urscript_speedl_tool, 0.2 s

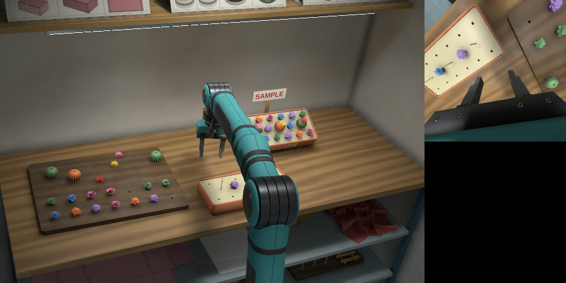R 97 1045 1557, 0 100 0, -100 0 -4, 55. Base. Camera 1190, 5 54 84, 100 -10 0

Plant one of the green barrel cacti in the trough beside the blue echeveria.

speedl(in_tool([-0.111, 0.198, 0.046, 0.00, 0.01, 0.48]), a=5)
rq_move(127)
set_base([0.000, 0.000, 0.00])
